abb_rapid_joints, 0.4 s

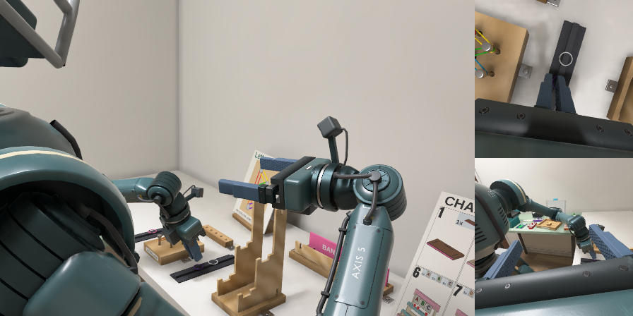R joints 41 30 -14 103 -52 87 -52, 391 -98 340, -32 95 -7, 94 32 9, 110. L joints 41 43 -54 115 -143 90 60, 476 200 42, 41 4 -91, 10 -100 0, 8. Torso joints 377. Base. Camera -9 -586 530, 59 77 -25, 80 -60 3
T_ROB_R: MoveAbsJ [41.3,30.3,-14.2,102.7,-51.8,87.5,-52.4], vmax, fine, tool0;
T_ROB_R: g_MoveTo 110.0;
T_ROB_L: MoveAbsJ [41.0,43.4,-53.9,114.7,-142.9,89.5,60.2], vmax, fine, tool0;
T_ROB_L: g_MoveTo 7.7;
Set_torso [376.8];
Set_base [0.0,0.0,0.0];

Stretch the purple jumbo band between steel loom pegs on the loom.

T_ROB_R: MoveAbsJ [41.4,30.3,-14.3,102.6,-51.8,87.5,-52.4], vmax, fine, tool0;
T_ROB_L: MoveAbsJ [39.8,43.0,-54.8,112.4,-144.6,86.7,59.7], vmax, fine, tool0;
T_ROB_L: g_MoveTo 8.9;
